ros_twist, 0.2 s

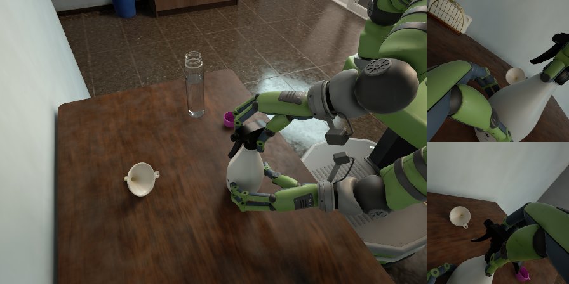R 705 100 925, 20 -22 -95, 63 -72 30, 27, tips 15 24 148, 23 65 144, 6 66 144. L 701 107 809, 31 -88 -37, -94 -33 -1, 88, tips 15 9 143, 23 -95 144, 6 -93 144. Camera 924 433 1345, -24 -63 -73, -93 36 0

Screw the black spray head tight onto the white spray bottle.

right_twist: {linear: {x: 0.000, y: 0.000, z: 0.000}, angular: {x: 0.00, y: 0.00, z: 0.00}}
right_gripper: {position: 0.012}
right_thumb: {thumb_x: 0.000, thumb_y: 0.000, thumb_z: 0.000}
right_index: {index_x: 0.000, index_y: 0.000, index_z: 0.000}
right_middle: {middle_x: 0.000, middle_y: 0.000, middle_z: 0.000}
left_twist: {linear: {x: 0.000, y: 0.000, z: 0.000}, angular: {x: 0.00, y: 0.00, z: 0.00}}
left_gripper: {position: 0.087}
left_thumb: {thumb_x: 0.000, thumb_y: -0.009, thumb_z: 0.003}
left_index: {index_x: 0.000, index_y: 0.007, index_z: 0.000}
left_middle: {middle_x: 0.000, middle_y: 0.000, middle_z: 0.000}
